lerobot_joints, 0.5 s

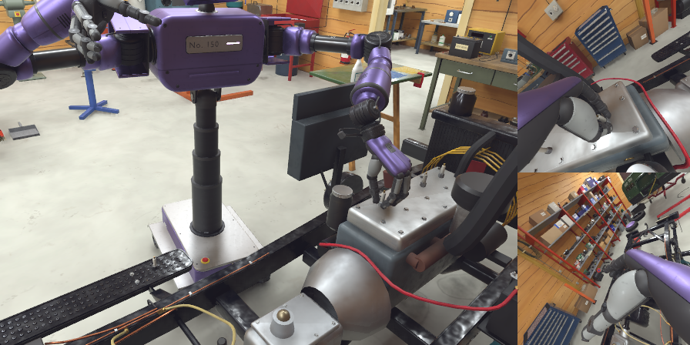R joints 74 75 -22 145 57 -99 148, 623 -460 1492, 85 45 -27, 43 -89 -14, 168, tips 26 -19 216, 37 182 218, 7 183 219, -22 184 213, -49 181 180. L joints 99 40 -114 91 54 -60 86, 912 357 899, 1 -1 -100, -95 -31 0, 11, tips 25 -63 217, 37 -100 219, 7 -100 219, -22 -96 213, -49 -100 191. Torso joints 493. Camera 1799 -674 1677, -77 43 -47, 46 88 5
{"right_j1.pos": 73.9, "right_j2.pos": 74.6, "right_j3.pos": -22.1, "right_j4.pos": 144.8, "right_j5.pos": 57.0, "right_j6.pos": -98.5, "right_j7.pos": 147.6, "right_grip.pos": 100, "right_thumb_x.pos": 26.3, "right_thumb_y.pos": -18.5, "right_thumb_z.pos": 216.2, "right_index_x.pos": 36.8, "right_index_y.pos": 182.4, "right_index_z.pos": 218.3, "right_middle_x.pos": 7.0, "right_middle_y.pos": 183.1, "right_middle_z.pos": 219.3, "right_ring_x.pos": -21.9, "right_ring_y.pos": 183.8, "right_ring_z.pos": 212.8, "right_little_x.pos": -49.1, "right_little_y.pos": 180.7, "right_little_z.pos": 180.0, "left_j1.pos": 98.5, "left_j2.pos": 39.7, "left_j3.pos": -114.2, "left_j4.pos": 91.3, "left_j5.pos": 54.5, "left_j6.pos": -59.7, "left_j7.pos": 85.7, "left_grip.pos": 7, "left_thumb_x.pos": 24.9, "left_thumb_y.pos": -62.7, "left_thumb_z.pos": 217.1, "left_index_x.pos": 36.8, "left_index_y.pos": -100.1, "left_index_z.pos": 218.9, "left_middle_x.pos": 6.9, "left_middle_y.pos": -100.0, "left_middle_z.pos": 219.4, "left_ring_x.pos": -22.0, "left_ring_y.pos": -96.0, "left_ring_z.pos": 212.7, "left_little_x.pos": -48.6, "left_little_y.pos": -99.8, "left_little_z.pos": 191.2, "t1.pos": 493.2}

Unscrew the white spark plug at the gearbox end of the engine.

{"right_j1.pos": 73.7, "right_j2.pos": 74.8, "right_j3.pos": -22.0, "right_j4.pos": 144.9, "right_j5.pos": 57.0, "right_j6.pos": -98.2, "right_j7.pos": 147.7, "right_grip.pos": 100, "right_thumb_x.pos": 26.1, "right_thumb_y.pos": -18.5, "right_thumb_z.pos": 216.2, "right_index_x.pos": 36.9, "right_index_y.pos": 182.3, "right_index_z.pos": 218.3, "right_middle_x.pos": 6.9, "right_middle_y.pos": 183.1, "right_middle_z.pos": 219.3, "right_ring_x.pos": -22.0, "right_ring_y.pos": 183.8, "right_ring_z.pos": 212.8, "right_little_x.pos": -49.1, "right_little_y.pos": 180.7, "right_little_z.pos": 180.0, "left_j1.pos": 94.9, "left_j2.pos": 22.9, "left_j3.pos": -110.5, "left_j4.pos": 71.2, "left_j5.pos": 66.9, "left_j6.pos": -92.2, "left_j7.pos": 123.4, "left_grip.pos": 0, "left_thumb_x.pos": 28.8, "left_thumb_y.pos": -83.7, "left_thumb_z.pos": 210.2, "left_index_x.pos": 35.9, "left_index_y.pos": -90.3, "left_index_z.pos": 215.6, "left_middle_x.pos": 7.4, "left_middle_y.pos": -93.6, "left_middle_z.pos": 216.5, "left_ring_x.pos": -22.1, "left_ring_y.pos": -96.3, "left_ring_z.pos": 212.7, "left_little_x.pos": -48.5, "left_little_y.pos": -100.7, "left_little_z.pos": 191.2, "t1.pos": 493.8}
